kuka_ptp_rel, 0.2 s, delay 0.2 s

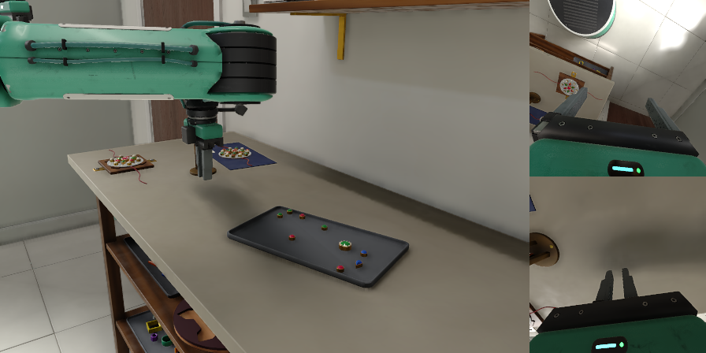R joints 88 40 -99 102 -93 80 78, 580 -179 850, 0 0 -100, -27 -96 0, 17. L joints 152 72 -129 119 115 -100 43, 427 391 1112, 0 0 -100, 0 100 0, 110. Torso joints 573. Base. Camera -57 -948 1174, 70 64 -32, 67 -74 0

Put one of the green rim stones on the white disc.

R: PTP_REL {A1 1.38, A2 4.52, A3 -1.53, A4 -1.12, A5 1.11, A6 -0.71, A7 -9.60}
L: PTP_REL {A1 0.15, A2 -0.16, A3 0.14, A4 -0.22, A5 0.25, A6 -0.22, A7 -0.04}
SET_torso({t1 -2.6})
